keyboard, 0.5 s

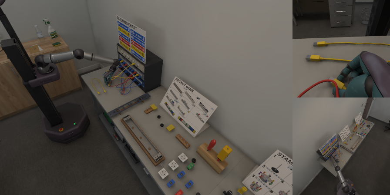R -360 1047 1245, 19 82 -55, -96 4 -27, 4, tips 15 33 124, 16 61 125, 6 44 74, -10 40 66, -22 39 59. Base. Camera 1842, 2 70 71, 100 -2 0

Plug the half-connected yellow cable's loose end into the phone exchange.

> a9 r5 s2 q2 x4 thumb 1 12 -5 index 2 -13 -4 middle 0 0 -6 ring 0 0 -6 little 1 1 -3
